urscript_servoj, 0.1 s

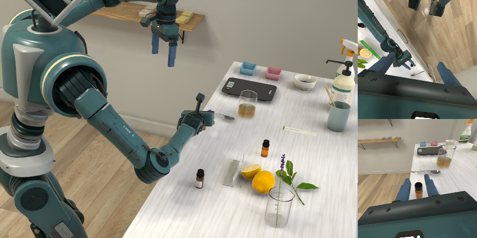R joints 37 30 -53 88 -118 15 -26, 599 -35 71, 67 70 -23, 74 -65 17, 36. L joints 113 7 -84 82 111 -101 78, 414 -35 314, 0 0 -100, 0 100 0, 110. Torso joints 420. Camera -399 -1580 994, 45 77 -46, 88 -46 8
servoj([0.6542, 0.5318, -0.9233, 1.5382, -2.0522, 0.2636, -0.4551]) # right
rq_move(172) # right
servoj([1.9638, 0.1248, -1.4687, 1.4292, 1.9422, -1.7663, 1.3614]) # left
rq_move(0) # left
set_torso([0.420])

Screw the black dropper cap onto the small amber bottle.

servoj([0.7583, 0.5463, -0.9768, 1.5695, -2.1968, 0.4573, -0.5316]) # right
servoj([1.9638, 0.1251, -1.4687, 1.4303, 1.9421, -1.7660, 1.3621]) # left
